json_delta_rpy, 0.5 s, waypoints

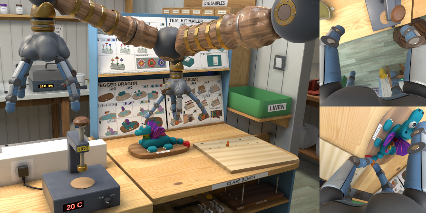R 672 -275 1043, -3 -5 -100, 70 -72 1, 7, tips 0 -14 178, 136 0 166, 0 13 179, -136 0 165. L 676 449 1258, 0 0 -100, 0 -100 0, 195, tips 0 110 179, 110 0 179, 0 -110 179, -110 0 179. Base. Camera -66 1056 1490, 51 -82 -26, -84 -54 4

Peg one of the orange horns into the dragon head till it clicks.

{"right": {"position": {"x": 84.6, "y": 74.4, "z": -2.2}, "rotation": {"roll": -2.0, "pitch": 0.3, "yaw": 2.1}, "grip": 0.00, "thumb": {"thumb_x": 0.0, "thumb_y": 2.1, "thumb_z": -1.2}, "index": {"index_x": 4.5, "index_y": 0.0, "index_z": -3.9}, "middle": {"middle_x": 0.1, "middle_y": -3.4, "middle_z": -1.8}, "ring": {"ring_x": -0.1, "ring_y": 0.0, "ring_z": -0.1}}, "left": {"position": {"x": -0.5, "y": 0.1, "z": -1.2}, "rotation": {"roll": -0.1, "pitch": 0.0, "yaw": 0.0}}, "base": {"forward": 0.0, "left": 0.1, "turn_left": 0.0}}
